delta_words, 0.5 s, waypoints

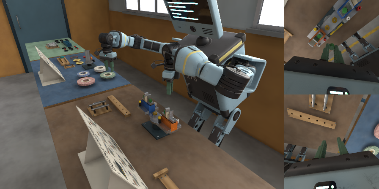R -239 471 1279, 0 100 1, -86 0 51, 35. L 124 459 899, -2 100 0, 42 1 91, 16. Base. Camera 701, -2 47 88, 100 3 0

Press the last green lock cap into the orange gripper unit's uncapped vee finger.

R right 1 L right 9 up 15 near 88 tipnear 1 cw 21 close 16 B500500500
